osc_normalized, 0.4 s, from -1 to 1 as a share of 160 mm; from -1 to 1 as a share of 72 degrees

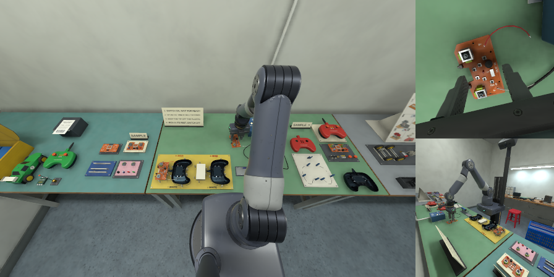R 523 -27 32, -1 0 -100, 12 -99 -1, 52. Base. Head 0 54. Camera 14 153 740, 58 0 -81, 0 -100 0

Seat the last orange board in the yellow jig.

[0.005, 0.001, -0.102, 0.000, 0.000, 0.000, 0.06, 0.000, 0.000, 0.000, 0.000, 0.000]
